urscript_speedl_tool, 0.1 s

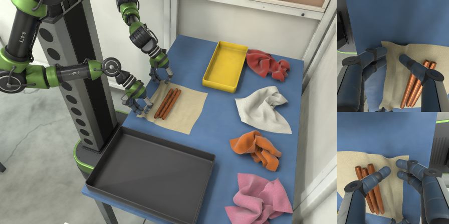R -107 864 757, 20 98 -8, -91 22 36, 9, tips 0 -12 143, 12 14 145, -12 14 145. L -29 867 952, 10 99 -5, 92 -11 -37, 21, tips 0 20 145, 12 -18 146, -12 -18 147. Base. Camera 892, 0 75 66, 100 0 0

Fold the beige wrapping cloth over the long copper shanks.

speedl(in_tool([-0.002, 0.005, 0.012, -0.29, 0.04, 0.01]), a=5) # right
rq_move(215) # right
set_thumb([0.000, 0.000, 0.000]) # right
set_index([0.000, 0.000, 0.000]) # right
set_middle([0.000, 0.000, 0.000]) # right
speedl(in_tool([-0.005, 0.001, -0.003, 0.20, 0.07, -0.01]), a=5) # left
rq_move(212) # left
set_thumb([0.000, 0.000, 0.000]) # left
set_index([0.000, 0.000, 0.000]) # left
set_middle([0.000, 0.000, 0.000]) # left
set_base([0.000, 0.000, 0.00])
